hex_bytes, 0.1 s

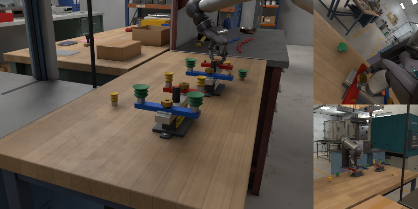R 227 230 1038, 0 100 0, 86 1 -51, 11, tips 12 24 104, 13 57 105, 6 37 53, -8 36 47. Base. Camera 1204, 1 37 93, 100 -2 0

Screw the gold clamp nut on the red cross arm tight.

8008008008047FEA7CFFF800800800800800800800800800800800800800800800
